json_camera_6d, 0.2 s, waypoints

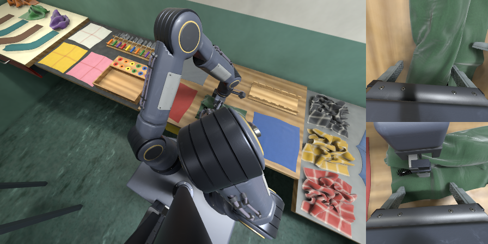R 156 -18 693, 20 -2 98, 90 41 -18, 105. L 198 -98 732, -1 40 92, -45 82 -36, 110. Base. Head 30 66. Camera 1463, 0 -40 -91
{"right": {"position": [0.156, -0.018, 0.693], "rotation": [0.394, -0.914, -0.098, 0.896, 0.406, -0.179], "gripper": 0.105}, "left": {"position": [0.198, -0.098, 0.732], "rotation": [0.895, 0.411, -0.173, -0.446, 0.818, -0.363], "gripper": 0.110}, "base": [0.000, 0.000, 0.000], "head": [0.519, 1.154]}

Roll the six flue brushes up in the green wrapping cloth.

{"right": {"position": [0.156, -0.016, 0.696], "rotation": [0.394, -0.915, -0.091, 0.896, 0.404, -0.181], "gripper": 0.105}, "left": {"position": [0.197, -0.099, 0.730], "rotation": [0.895, 0.408, -0.180, -0.446, 0.819, -0.361], "gripper": 0.107}, "base": [0.000, 0.000, 0.000], "head": [0.519, 1.154]}
